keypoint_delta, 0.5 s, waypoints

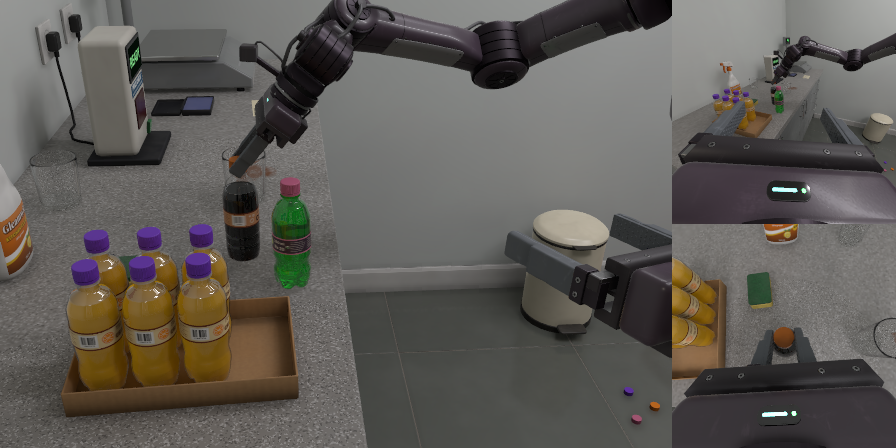R -145 415 975, -62 78 -7, -12 0 99, 29. L 196 276 495, -48 7 87, 87 11 47, 110. Camera 578, 0 47 88, 100 0 0

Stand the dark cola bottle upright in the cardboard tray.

R499470500497500528504501473 L500500500500500500500500500
